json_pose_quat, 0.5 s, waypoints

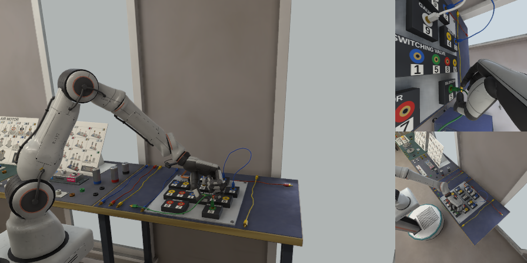R 456 -467 914, -46 -40 -79, 65 -76 0, 8, tips 24 46 154, 25 88 156, 9 61 102, -14 57 92, -31 57 80. Base. Camera -541 -717 1477, 92 28 -26, 29 -96 -2
{"arm": {"position": [0.456, -0.467, 0.914], "rotation": [0.112, 0.888, 0.327, -0.301], "gripper": 0.008, "thumb": [0.024, 0.046, 0.154], "index": [0.025, 0.088, 0.156], "middle": [0.009, 0.061, 0.102], "ring": [-0.014, 0.057, 0.092], "little": [-0.031, 0.057, 0.080]}, "base": [0.000, 0.000, 0.000]}

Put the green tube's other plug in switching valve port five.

{"arm": {"position": [0.467, -0.450, 0.998], "rotation": [0.236, 0.875, 0.391, -0.162], "gripper": 0.011, "thumb": [0.024, 0.042, 0.155], "index": [0.024, 0.090, 0.157], "middle": [0.009, 0.062, 0.105], "ring": [-0.015, 0.057, 0.094], "little": [-0.030, 0.057, 0.084]}}
